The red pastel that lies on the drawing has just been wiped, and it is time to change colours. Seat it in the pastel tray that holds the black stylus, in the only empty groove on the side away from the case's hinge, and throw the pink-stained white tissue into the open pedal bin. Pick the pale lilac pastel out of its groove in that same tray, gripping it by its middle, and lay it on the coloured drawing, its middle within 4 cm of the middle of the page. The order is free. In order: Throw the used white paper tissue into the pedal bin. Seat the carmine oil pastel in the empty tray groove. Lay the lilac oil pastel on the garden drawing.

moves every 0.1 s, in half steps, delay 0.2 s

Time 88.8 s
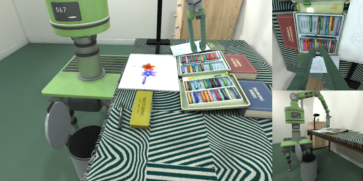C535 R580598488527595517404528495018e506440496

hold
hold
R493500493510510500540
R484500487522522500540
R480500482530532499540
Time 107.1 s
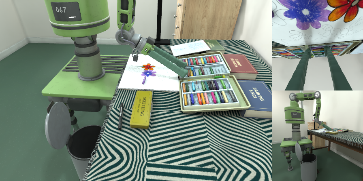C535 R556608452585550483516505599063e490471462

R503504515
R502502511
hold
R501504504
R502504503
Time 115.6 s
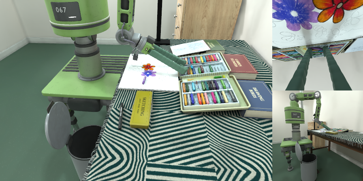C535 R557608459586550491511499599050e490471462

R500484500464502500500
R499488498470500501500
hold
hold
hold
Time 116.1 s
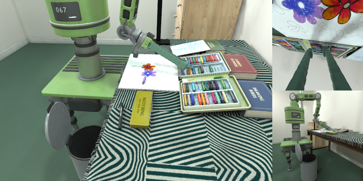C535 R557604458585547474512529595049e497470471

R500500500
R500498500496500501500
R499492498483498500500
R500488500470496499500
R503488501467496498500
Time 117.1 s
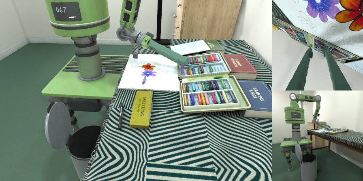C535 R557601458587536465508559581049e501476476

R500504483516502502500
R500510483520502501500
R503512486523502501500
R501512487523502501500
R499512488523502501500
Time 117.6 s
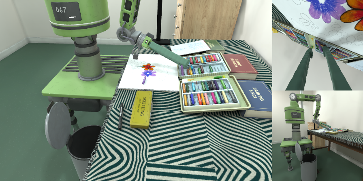C535 R557602455586539467510550586049e499475473

R497510492517502500500
R498506497
R500502500503500501500
R500500500
hold
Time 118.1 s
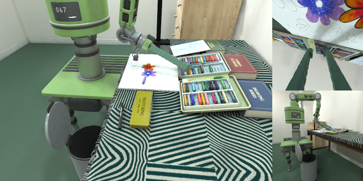C535 R557604453586544472511538592049e495473468

hold
R500500500500500500460
R500500500500500500460
R500500500500500500460
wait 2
R500500500500500500462
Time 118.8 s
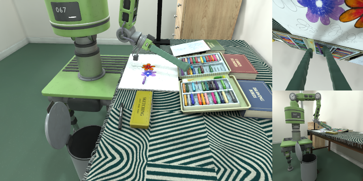C535 R557604453585544472511537592049e495472468

hold
hold
hold
hold
hold
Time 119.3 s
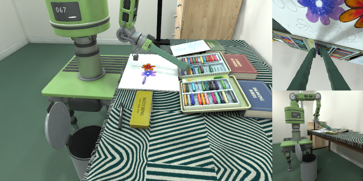C535 R557604453585544472511537592012e495472468

hold
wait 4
R502500499504500499500
R501500494517500500500
R501500487527500501500
R502500484533500499500
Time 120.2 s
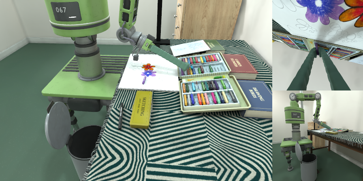C535 R557604452585544473511535593007e495472468

R503504486533500499500
R502508489529500500500
R502512492520500501500
R499514496512500499500
R501514497
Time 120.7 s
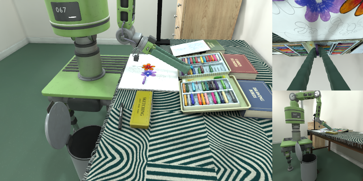C535 R558606449586550486512507599006e488468460

R499508498503500501500
hold
R500500500
hold
hold
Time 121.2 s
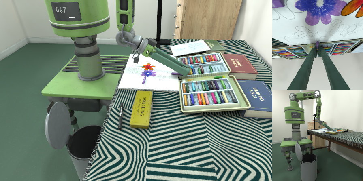C535 R557608448586550488512503599007e486470458

hold
hold
hold
hold
hold
R500498500500500500521
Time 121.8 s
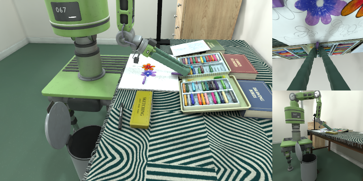C535 R557608448586550488512503599007e486470459

R500496500
R497494499501500502500
R494494502501502504500
R485496503503506508500
R476502504505508511500
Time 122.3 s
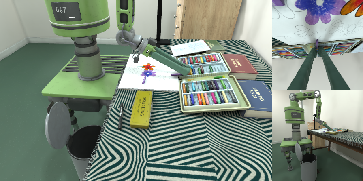C535 R557607448585551488512503599011e486469459

R472506505506508513500
R472506505505508514500
R477508506504506509500
R485506503502504506500
R492506503
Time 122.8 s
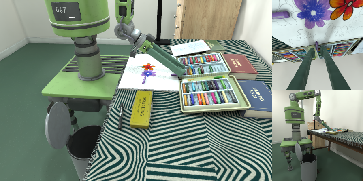C535 R551608449579559485518501598028e487462460

hold
hold
hold
R499506498500502500472
R499512498
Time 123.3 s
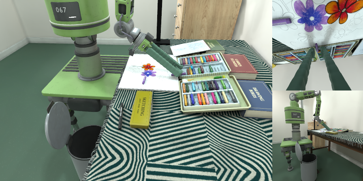C535 R549609450577561484520500598028e488461461

R499512498
hold
hold
R499504498
hold
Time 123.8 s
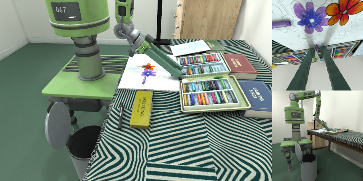C535 R549610450577561484521500598027e488463461

hold
hold
R496484501
R486464505500500500500
R464462517499498496500
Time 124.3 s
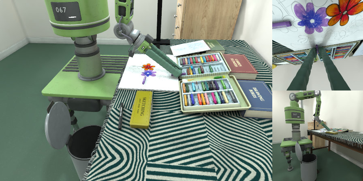C535 R549610450577561484521500598008e488463461

R438472533500498493500
R420484542499498491500
R412496548498496489500
R412500548499496488500
R415502546499496488500
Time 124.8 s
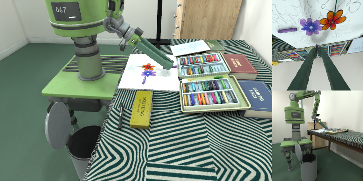C535 R539603455579559484520500598007e482459456

R435502537499496491500
R456502525
R479502512501498497500
hold
R500500500
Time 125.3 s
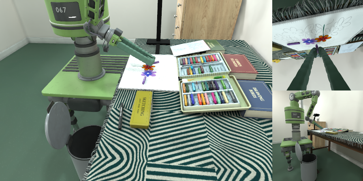C535 R517603467584552485518500598007e468472445

hold
R500502500499500503500
R500510500501500512500
R503516501505500521500
R503522501505500528500
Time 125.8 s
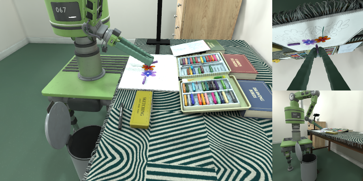C535 R516603467585551485517500599007e467473444

R502526499504500531500
R502524499504500527500
R503520501503500519500
R500516500502500511500
R502510499
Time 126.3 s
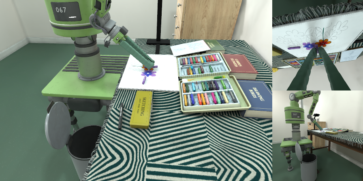C535 R516609467571570488517500599007e477460452

R500506500
hold
hold
hold
R498506501500500500539
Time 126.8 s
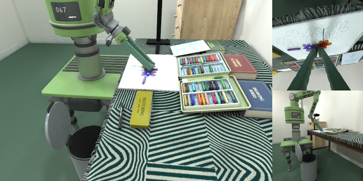C535 R517610467567573488517500599003e480458454

R498504501
hold
R500502500
hold
R501496502
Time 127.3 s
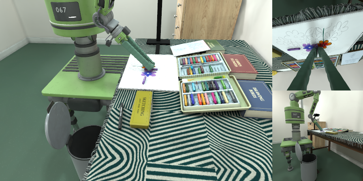C535 R517610467568573488517500599002e479458454

R498476501
R498454501
R493432500502500499500
R487414502501500497500
R479404502498500494500
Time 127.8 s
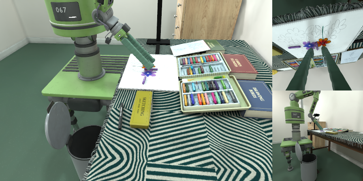C535 R516605467567573488517500599043e479453455

R478404503500500493500
R482424502501500494500
R487450502499498496500
R494476502
hold
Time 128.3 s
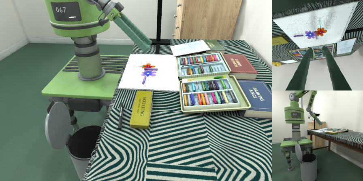C535 R511582468570570488518500598045e469431456

hold
R500500500
hold
hold
hold
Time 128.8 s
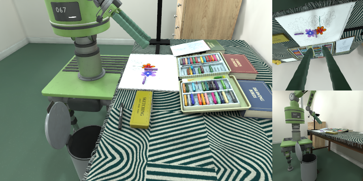C535 R511578468571570488517500599045e467428455

hold
hold
hold
hold
hold
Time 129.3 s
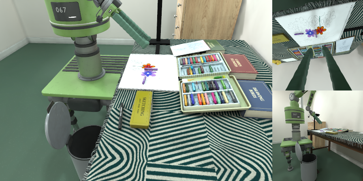C535 R511578468571570488517500599045e467428455

hold
hold
hold
hold
hold
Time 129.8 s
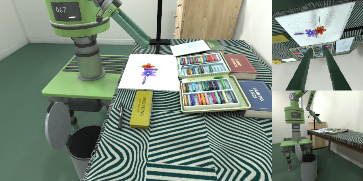C535 R511578468571570488517500599045e467428455

done
